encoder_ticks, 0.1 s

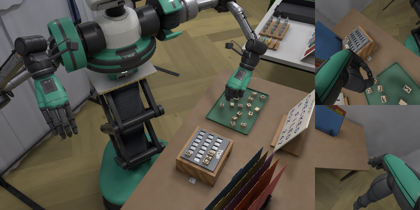R joints 24 71 24 139 80 -106 41, 352 -302 366, 0 0 -100, 100 0 0, 96, tips 15 -12 123, 21 106 124, 4 106 125, -13 107 122, -28 104 102. L joints 98 97 -102 118 115 -62 -57, 356 330 148, -7 3 -100, -36 93 5, 6, tips 15 -32 124, 15 -61 125, 7 -45 63, -10 -42 56, -22 -42 51. Torso joints 268. Base. Camera 983 -316 954, -64 31 -70, 48 88 -5
2319,2857,2316,3630,2963,846,2513,96,15,-12,123,21,106,124,4,106,125,-13,107,122,-28,104,102,3160,3153,883,3385,3357,1345,1403,6,15,-32,124,15,-61,125,7,-45,63,-10,-42,56,-22,-42,51,268,0,0,2048

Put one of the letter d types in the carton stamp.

2319,2857,2315,3630,2962,847,2513,96,15,-12,123,21,106,124,4,106,125,-13,107,122,-28,104,102,3148,3138,902,3445,3228,1447,1723,0,16,-47,119,17,-48,121,7,-45,63,-11,-42,56,-22,-42,51,268,0,0,2048
